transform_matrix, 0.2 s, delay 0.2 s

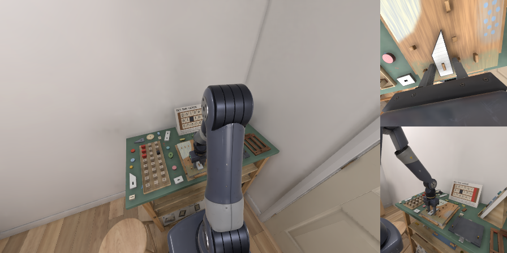R 397 -74 38, 0 1 -100, 0 -100 -1, 45. Base. Camera 20 124 702, 71 -26 -65, -35 -94 0
matrix: 1.000 -0.003 -0.001 0.397 -0.003 -1.000 0.007 -0.074 -0.001 -0.007 -1.000 0.038; gripper: 0.045
base: 0.000 0.000 0.000

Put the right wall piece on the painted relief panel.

matrix: 1.000 -0.002 0.001 0.397 -0.002 -1.000 0.005 -0.065 0.001 -0.005 -1.000 0.060
